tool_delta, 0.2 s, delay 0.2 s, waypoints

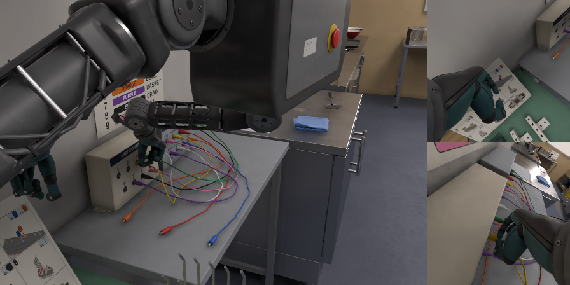R -215 572 1164, -20 97 -9, 49 18 85, 0, tips 17 38 107, 20 53 108, 7 45 63, -10 43 56. L -325 406 675, 18 98 -11, 82 -21 -54, 8, tips 17 -30 107, 18 -64 108, 6 -44 74, -10 -40 66. Base. Camera 672, 0 39 92, 100 0 0

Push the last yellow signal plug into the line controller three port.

R498500500500500500510t500490501i497512500m500498509r500498509 L501500501500500499501t500501500i500499500m500500500r500500500 B500500500
